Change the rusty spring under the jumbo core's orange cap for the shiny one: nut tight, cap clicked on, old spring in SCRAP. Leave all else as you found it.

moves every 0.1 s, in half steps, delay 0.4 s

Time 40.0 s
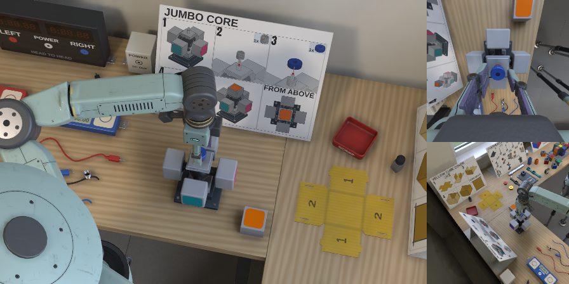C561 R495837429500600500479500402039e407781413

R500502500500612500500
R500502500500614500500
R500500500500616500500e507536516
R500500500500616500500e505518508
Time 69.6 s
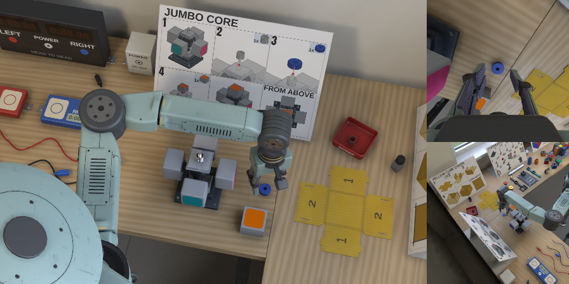C561 R535871427500600500596500528050e445805432

R501530498
R501532498
R500528500
R500518500
R500508500
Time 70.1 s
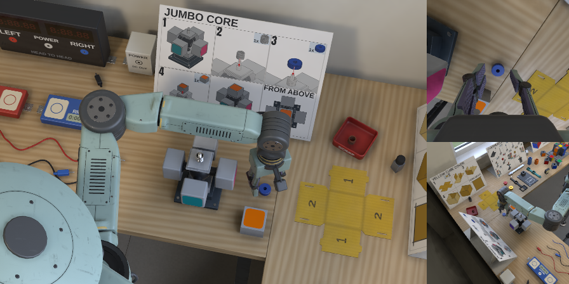C561 R535875427500600500596500528046e445807432

hold
hold
R500500500500500500475
hold
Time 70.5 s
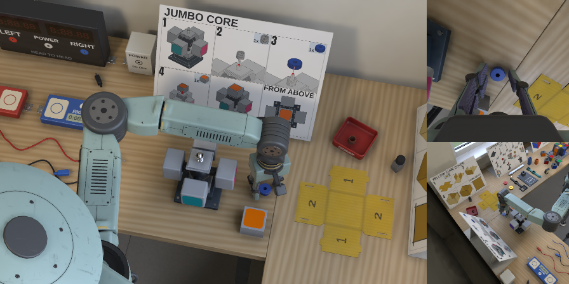C561 R536879426500600500596500528043e446809432

hold
hold
hold
hold
hold
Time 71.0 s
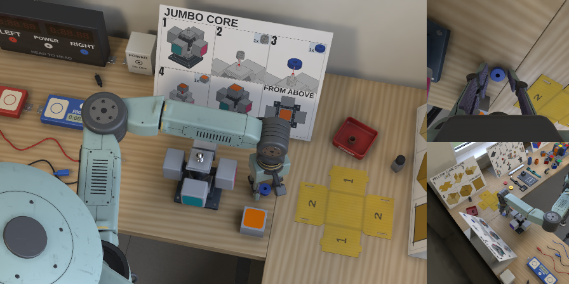C561 R536879426500600500596500528034e446809432

hold
hold
hold
R500482500500496500500
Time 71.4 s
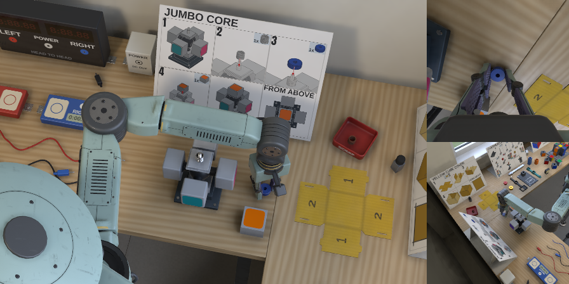C561 R536879426500600500596500528028e446809432

R500460500500492500500
R497434501500486500500
R494414501500480500500
R487402502499476502500
